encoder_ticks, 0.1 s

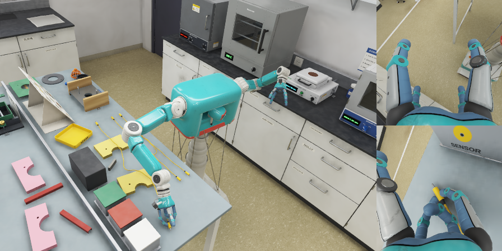R joints 38 91 -49 89 -113 37 40, 546 -615 18, 66 -19 -73, -70 19 -68, 67, tips 0 -98 106, 10 0 124, 0 -17 79, -11 0 124. L joints -26 58 71 126 -57 94 -89, 240 448 189, 51 -59 -62, -43 -80 40, 126, tips 0 73 123, 73 0 123, 0 -73 123, -73 0 123. Torso joints 366. Base. Camera 1181 -1077 1214, -61 50 -61, 58 81 8
2486,3088,1486,3060,766,2465,2499,67,0,-98,106,10,0,124,0,-17,79,-11,0,124,1753,2705,2856,3486,1402,3122,1037,126,0,73,123,73,0,123,0,-73,123,-73,0,123,366,0,0,2048

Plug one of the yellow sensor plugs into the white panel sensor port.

2488,3090,1487,3060,769,2468,2497,67,0,-98,106,6,0,120,0,-17,79,0,0,119,1754,2705,2856,3486,1402,3122,1037,126,0,73,123,73,0,123,0,-73,123,-73,0,123,366,0,0,2048
